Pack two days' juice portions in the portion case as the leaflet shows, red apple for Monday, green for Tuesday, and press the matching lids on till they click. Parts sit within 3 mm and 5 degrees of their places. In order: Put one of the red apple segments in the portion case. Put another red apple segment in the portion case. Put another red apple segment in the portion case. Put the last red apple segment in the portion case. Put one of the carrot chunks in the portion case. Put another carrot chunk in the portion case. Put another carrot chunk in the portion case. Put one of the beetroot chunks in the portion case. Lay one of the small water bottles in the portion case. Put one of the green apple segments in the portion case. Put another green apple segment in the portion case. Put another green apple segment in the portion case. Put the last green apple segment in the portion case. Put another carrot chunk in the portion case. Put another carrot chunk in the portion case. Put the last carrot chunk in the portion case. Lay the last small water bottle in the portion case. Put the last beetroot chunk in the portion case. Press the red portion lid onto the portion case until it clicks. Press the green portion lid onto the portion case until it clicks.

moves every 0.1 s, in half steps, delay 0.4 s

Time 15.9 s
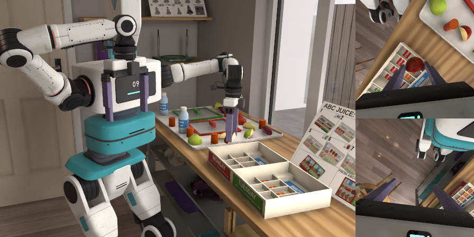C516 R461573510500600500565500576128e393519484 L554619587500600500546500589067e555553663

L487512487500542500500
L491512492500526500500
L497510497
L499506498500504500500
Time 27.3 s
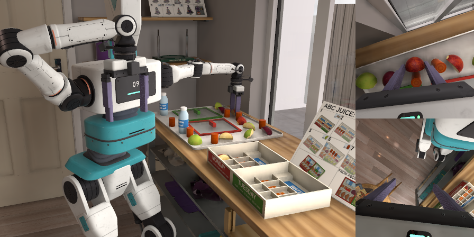C516 R461573510500600500565500576128e393519484 L584639746500600501522501403067e521567704

L487448432500550500500
L484472415500564500500
L483486407498568501500
L482490403497570503500e470504510
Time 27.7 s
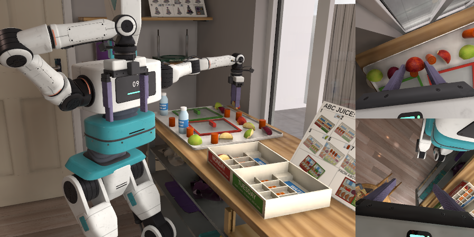C516 R461573510500600500565500576128e393519484 L583624742500600500513500401067e518563706

L483492400497572503500
L483494400498574501500e479488505
L483496400498574501500
L483496400496572501500
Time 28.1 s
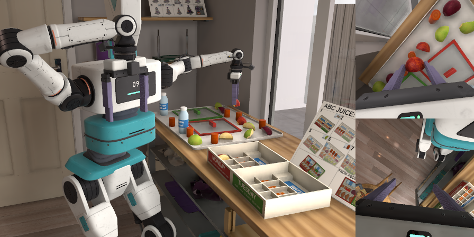C516 R461573510500600500565500576128e393519484 L579617724500600501466501406067e507562711

L483496400496572501500
L483496400498572501500
L483496402499572503500e521506495
L483498402499572503500e529508492
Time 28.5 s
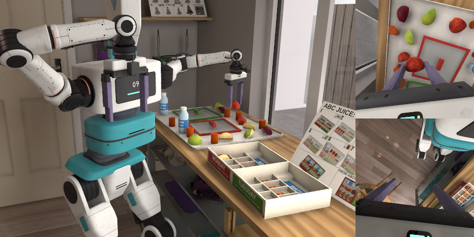C516 R461573510500600500566500576128e393519484 L576616705501600502425501433067e502561712

L483500402498572501500e529508492
L482498403498570501500e538506487
L483498402498570501500
L484500404498570501500
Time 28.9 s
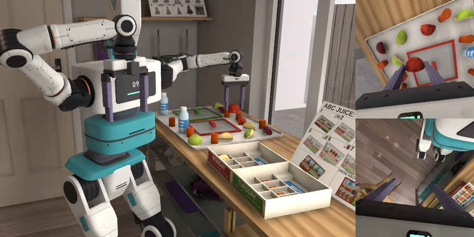C516 R461573510500600500566500576128e393519484 L571615680500600501401500490067e504561711

L484502404499570503500
L484500404501572502500
L484500404500572500500
L482502403498570501500
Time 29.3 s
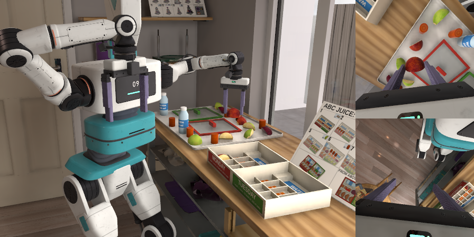C516 R461573510500600500565500576128e393519484 L567615659501600500410500544067e512562709

L482504403498570501500
L484504404498570501500
L484502404498570501500
Re500500500 L484504404500570500500e565500429
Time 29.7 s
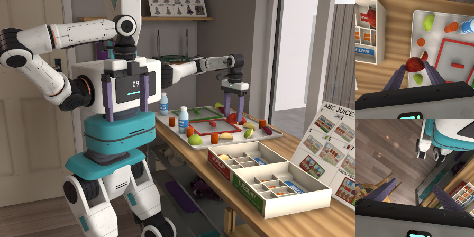C516 R461573510500600500566500576128e393519484 L563615637500600501447499585067e525562702

L484506404500570500500
L484504404498570501500
L482506405498570501500
L484508404500570500500
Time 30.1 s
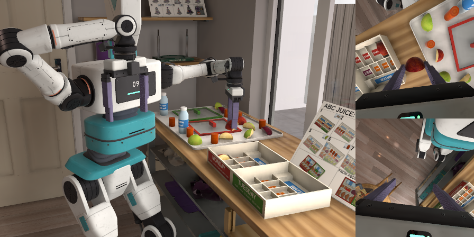C516 R461573510500600500565500576128e393519484 L559616616500600501499499600067e540563689

L484510404500572500500
L482512405498570501500
L485514412497564499500
L487516424497556499500e513498428
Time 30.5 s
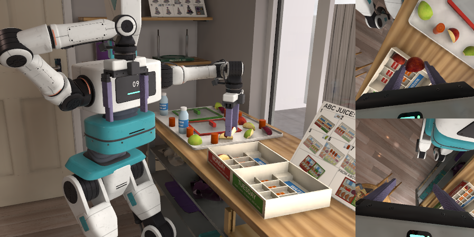C516 R461573510500600500565500576128e393519484 L556617594500600501551499586067e553563670

L491518448497538499500e505500454
L494516470500522500500
L498510488500510500500
L501504496
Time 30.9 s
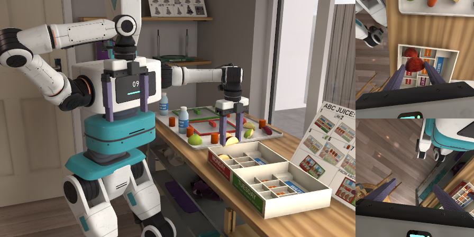C516 R461573510500600500565500576128e393519484 L552620576500600501584500554067e560565649

L500502500
hold
hold
L500512500498500501500
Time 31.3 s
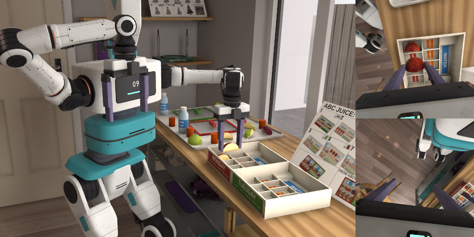C516 R461573510500600500565500576128e392519484 L551623568500600501594499535067e561565641

L500526500
L498542501
L498552501
L498550501
L499540498
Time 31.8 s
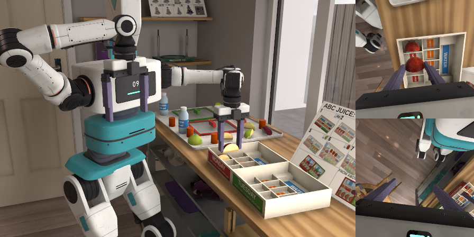C516 R461573510500600500565500576128e392519484 L551624568500600500593500535067e561566642

L499526498
L500514500
L500506500
L500502500
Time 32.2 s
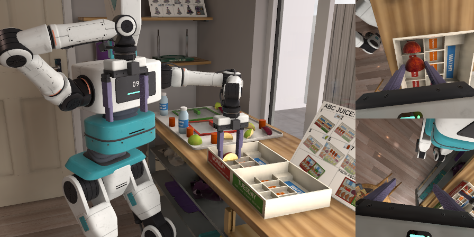C516 R461573510500600500566500576128e392519484 L550635568500600500593500535067e560570643

hold
hold
L500500500500500500510
L500500500500500500504
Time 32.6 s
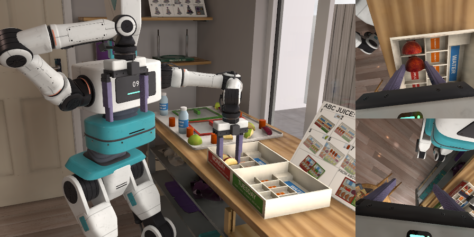C516 R461573510500600500566500576128e392519484 L550639568500600500593500535067e560572643

L500498500
L500494500
L500490500
L500492500
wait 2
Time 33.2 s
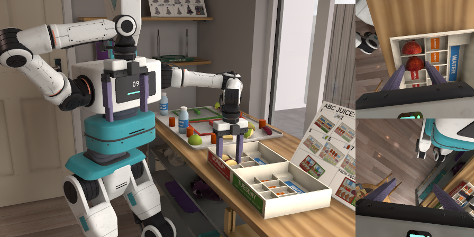C516 R461573510500600500565500576128e392519484 L550639568500600500593500536071e560572643

L500500500500500500487
hold
hold
hold
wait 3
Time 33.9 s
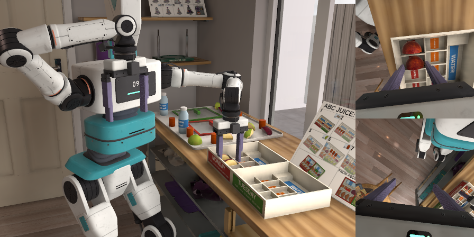C516 R461573510500600500565500576128e393519484 L550637568500600500593500535071e560572643

L498500501
L496500499
L493500498
L492500496
L495500498
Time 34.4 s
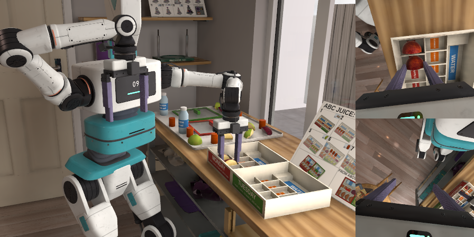C516 R461573510500600500565500576128e393519484 L550637568500600500593500536058e560572643

L497498499
L498492501
L498480501
L500458500
